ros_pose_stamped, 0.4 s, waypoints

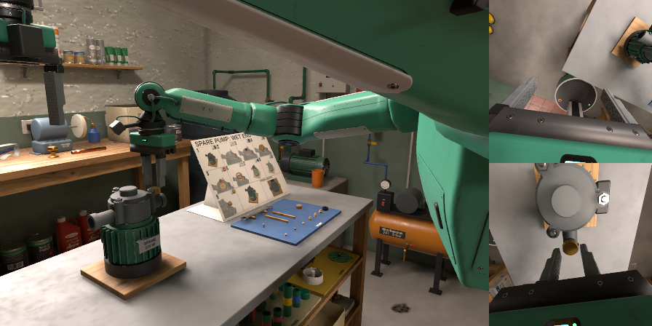R 730 -202 1036, 1 0 -100, 98 -19 1, 33. L 658 193 1224, 0 0 -100, 0 -100 0, 110. Base. Camera 228 518 1265, 33 -92 -21, -94 -34 -1
right_pose: {position: {x: 0.7305, y: -0.2016, z: 1.0360}, orientation: {x: 0.770, y: 0.638, z: 0.003, w: 0.001}}
right_gripper: {position: 0.0331}
left_pose: {position: {x: 0.6577, y: 0.1932, z: 1.2245}, orientation: {x: -1.000, y: 0.000, z: 0.001, w: 0.000}}
left_gripper: {position: 0.1100}
base: {forward: 0.0000, left: 0.0000, turn_left: 0.000}

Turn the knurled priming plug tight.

right_pose: {position: {x: 0.7052, y: -0.1948, z: 1.1026}, orientation: {x: 0.770, y: 0.638, z: 0.003, w: 0.002}}
right_gripper: {position: 0.0752}
left_pose: {position: {x: 0.6572, y: 0.1931, z: 1.2247}, orientation: {x: -1.000, y: 0.000, z: 0.001, w: 0.001}}
